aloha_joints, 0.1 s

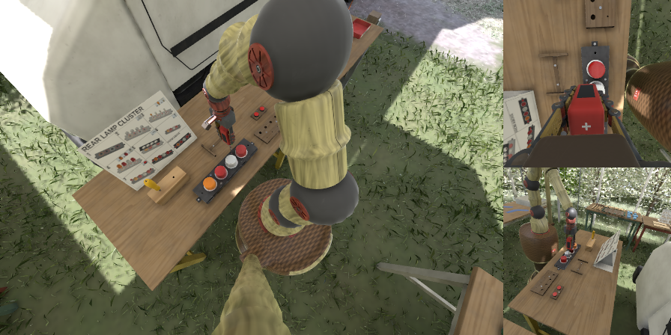R joints 4 -6 33 113 0 41 73, 448 -29 196, -1 0 -100, -97 -23 1, 41. Torso joints 270. Base. Camera 25 156 897, 31 -24 -92, -60 -80 0
[0.070, -0.101, 0.569, 1.969, -0.006, 0.709, 1.273, 0.31, 0.270, 0.000, 0.000, 0.000]

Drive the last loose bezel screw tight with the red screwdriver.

[0.068, -0.096, 0.575, 1.968, -0.004, 0.692, 1.273, 0.24, 0.270, 0.000, 0.000, 0.000]
